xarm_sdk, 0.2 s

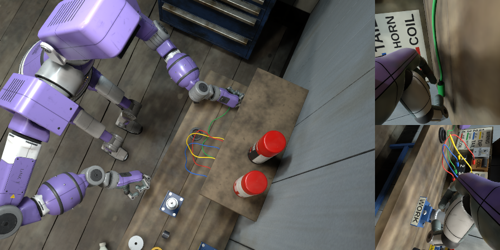R 387 -268 98, 65 -36 -67, 41 91 -8, 13, tips 18 27 107, 17 67 108, 6 44 74, -10 40 66. L 559 309 12, 28 81 -52, -94 33 0, 13, tips 17 -27 106, 17 -67 108, 6 -43 74, -10 -40 66. Base. Camera 538 -286 1320, -9 26 -96, 90 43 3
right.set_servo_cartesian([386.8, -267.5, 97.9, -172.7, 47.7, 160.9])
right.set_gripper_position(114)
right.move_thumb(17.6, 27.3, 106.8)
right.move_index(17.4, 66.7, 107.6)
right.move_middle(6.0, 43.6, 74.3)
right.move_ring(-9.9, 40.5, 65.7)
left.set_servo_cartesian([558.8, 309.3, 11.9, 179.7, 59.0, -109.6])
left.set_gripper_position(116)
left.move_thumb(17.1, -27.1, 105.9)
left.move_index(17.3, -66.9, 107.6)
left.move_middle(6.3, -43.4, 74.1)
left.move_ring(-10.0, -40.3, 65.8)
base.move(0.0, 0.0, 0.0)

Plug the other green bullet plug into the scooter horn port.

right.set_servo_cartesian([386.9, -267.4, 98.1, -172.8, 47.7, 160.9])
right.set_gripper_position(116)
right.move_thumb(17.6, 26.9, 107.1)
right.move_index(16.9, 67.4, 108.3)
right.move_middle(5.7, 43.7, 73.9)
right.move_ring(-9.8, 40.5, 65.8)
left.set_servo_cartesian([558.3, 309.3, 0.4, 179.7, 58.9, -109.7])
left.set_gripper_position(114)
left.move_index(17.1, -66.8, 107.5)
left.move_middle(6.3, -43.8, 73.8)
left.move_ring(-9.9, -40.3, 65.9)
base.move(0.1, -0.1, 0.0)
